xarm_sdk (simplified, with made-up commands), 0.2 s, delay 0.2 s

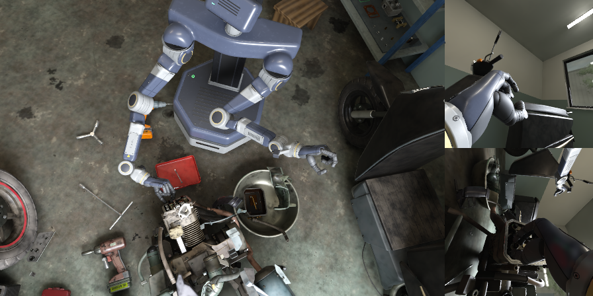R 641 -99 290, 70 57 -43, -50 82 28, 16, tips 15 32 125, 24 62 126, 6 63 125, -10 40 66, -21 39 60. L 453 483 677, 66 75 4, 40 -31 -86, 12, tips 18 -28 106, 17 -66 108, 6 -43 74, -10 -40 66, -22 -39 60. Base. Camera 881 62 1641, -38 1 -92, -24 97 11
right.set_servo_cartesian([641.4, -99.0, 289.6, 146.7, 58.9, -178.0])
right.set_gripper_position(138)
right.move_thumb(15.3, 31.7, 124.7)
right.move_index(24.0, 61.9, 125.8)
right.move_middle(5.9, 62.7, 125.4)
right.move_ring(-10.2, 40.0, 65.8)
right.move_little(-21.2, 39.0, 59.7)
left.set_servo_cartesian([453.1, 483.4, 677.1, -87.6, -30.8, -42.5])
left.set_gripper_position(108)
left.move_thumb(17.9, -27.5, 106.1)
left.move_index(17.5, -66.5, 107.6)
left.move_middle(6.4, -43.0, 73.6)
left.move_ring(-10.0, -40.2, 65.8)
left.move_little(-21.5, -38.9, 59.6)
base.move(0.0, 0.0, 0.0)

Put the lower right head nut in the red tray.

right.set_servo_cartesian([640.9, -98.2, 289.0, 117.1, 18.8, -221.3])
right.set_gripper_position(137)
right.move_thumb(15.4, 31.4, 124.7)
right.move_index(24.0, 61.8, 125.8)
right.move_ring(-10.3, 40.1, 65.3)
right.move_little(-21.5, 39.0, 59.0)
left.set_servo_cartesian([453.3, 483.5, 676.9, -87.6, -30.8, -42.5])
left.set_gripper_position(113)
left.move_thumb(17.8, -27.5, 106.0)
left.move_index(17.4, -66.6, 107.6)
left.move_middle(6.4, -43.9, 73.0)
left.move_ring(-10.0, -40.1, 65.8)
left.move_little(-21.6, -39.0, 60.0)
base.move(0.0, -0.1, 0.0)
